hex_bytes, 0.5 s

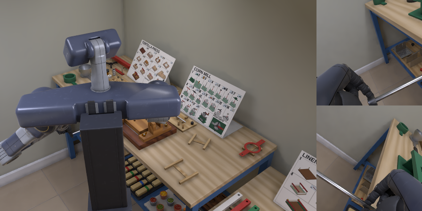R -316 1125 1540, -2 100 -1, -60 0 80, 0, tips 15 39 124, 16 54 125, 7 44 73, -10 41 65, -22 39 59. L -479 1118 1416, 23 96 17, 60 0 -80, 4, tips 15 -34 124, 16 -61 126, 7 -45 63, -10 -42 56, -22 -42 51. Base. Camera 1172, 1 54 84, 100 -1 0

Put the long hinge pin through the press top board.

7817F77F3800800800FFF80080080080080080080080080080080080080080080088A804823800800800FFF800800800800800800800800800800800800800800800800800800
